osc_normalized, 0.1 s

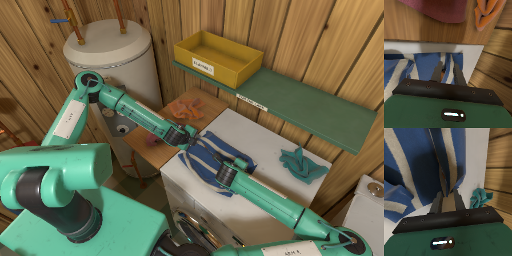R 539 -280 51, 63 -18 -76, 73 -21 65, 28. L 622 -25 53, 63 -19 -75, 72 -21 66, 28. Base. Camera 11 -306 899, 59 29 -75, 41 -91 -3

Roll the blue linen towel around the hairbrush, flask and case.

[-0.039, 0.012, 0.019, 0.026, 0.073, 0.001, 0.49, -0.038, 0.010, 0.016, 0.012, 0.078, 0.002, 0.49, 0.000, 0.000, 0.000]
